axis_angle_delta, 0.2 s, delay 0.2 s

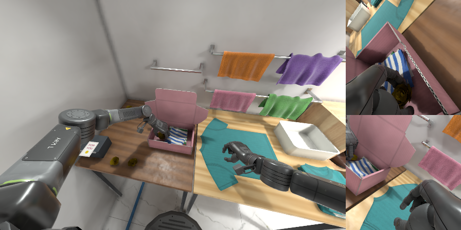R 404 -196 902, 21 22 -95, 95 19 26, 8, tips 15 30 124, 15 64 125, 7 44 74, -10 40 66, -22 39 59. L 545 155 796, 11 9 -99, 7 99 9, 32, tips 15 -24 124, 23 -71 125, 7 -71 125, -10 -41 65, -21 -39 58. Base. Head 8 42. Camera 82 11 1435, 72 10 -68, 14 -99 0

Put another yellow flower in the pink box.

right gripper: 0.9; thumb: 0.0 0.0 0.0; index: 0.0 0.1 0.0; ring: 0.0 0.0 0.0; little: 0.0 0.0 0.1
left position: 0.1 0.0 -0.8; rotation: 0.10 -0.96 0.27 0.1; thumb: 0.0 0.0 0.0; middle: 0.0 0.1 0.0; ring: 0.0 0.0 0.0; little: 0.0 0.0 0.0
base: 0.0 0.0 0.0
